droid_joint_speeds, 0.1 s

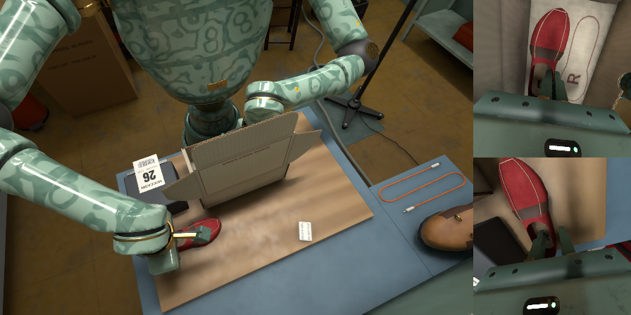R joints 89 40 -105 84 111 -85 -15, 523 -247 45, 0 -1 -100, 100 -10 0, 26. L joints 60 18 -76 108 87 -105 22, 391 -13 48, 10 -22 -97, -99 4 -11, 4. Torso joints 366. Base. Camera 667 -138 635, -46 16 -87, 38 93 -2

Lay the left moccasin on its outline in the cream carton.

[-0.01, -0.01, 0.00, -0.02, 0.00, 0.00, -0.01, 1.00, 0.01, -0.02, -0.01, -0.01, 0.01, -0.01, 0.02, 0.83, 0.000, 0.000, 0.000, 0.00]
